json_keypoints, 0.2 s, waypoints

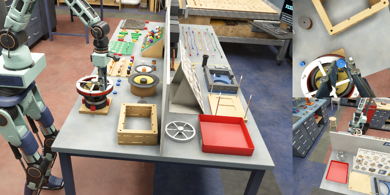R 482 -78 171, 0 0 -100, -14 -99 0, 23. Base. Camera 739 -1230 831, -3 85 -53, 100 6 4
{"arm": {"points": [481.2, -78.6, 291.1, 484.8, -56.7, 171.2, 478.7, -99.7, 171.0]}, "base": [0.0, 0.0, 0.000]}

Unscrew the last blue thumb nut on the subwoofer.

{"arm": {"points": [481.5, -78.9, 292.9, 469.1, -65.2, 172.8, 495.9, -93.2, 173.1]}, "base": [-0.2, 0.2, 0.000]}
